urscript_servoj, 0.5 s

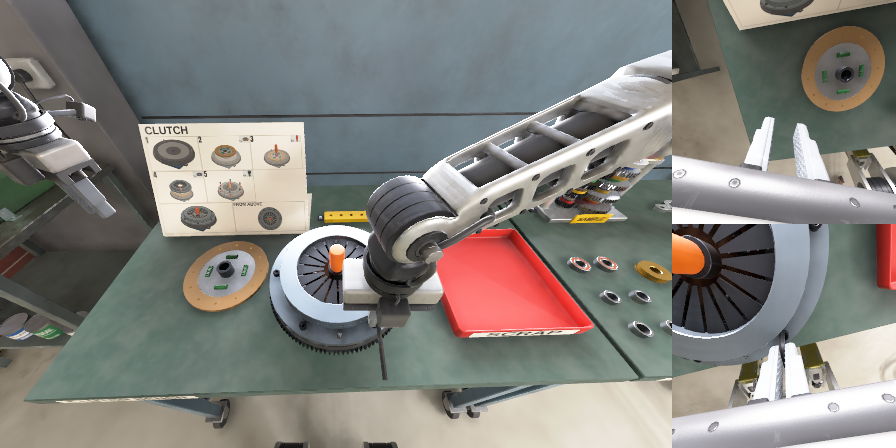R joints 110 24 -112 134 -85 68 105, 264 -64 142, -1 0 -100, -1 -100 0, 5. L joints 86 73 -72 95 -90 105 1, 419 420 231, -1 0 -100, -34 -94 0, 24. Torso joints 464. Base. Head 0 45. Camera 121 0 489, 71 0 -71, 0 -100 0
servoj([1.9228, 0.4248, -1.9497, 2.3313, -1.4781, 1.1907, 1.8332]) # right
rq_move(243) # right
servoj([1.5046, 1.2789, -1.2527, 1.6507, -1.5645, 1.8321, 0.0184]) # left
rq_move(200) # left
set_torso([0.464])
set_base([0.000, 0.000, 0.0000])
set_head([0.0012, 0.7859])

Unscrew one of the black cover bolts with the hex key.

servoj([1.9126, 0.4264, -1.9601, 2.3334, -1.4978, 1.1875, 1.7943]) # right
rq_move(254) # right
servoj([1.5039, 1.2793, -1.2529, 1.6509, -1.5647, 1.8311, 0.0181]) # left
set_base([0.000, 0.000, -0.0001])
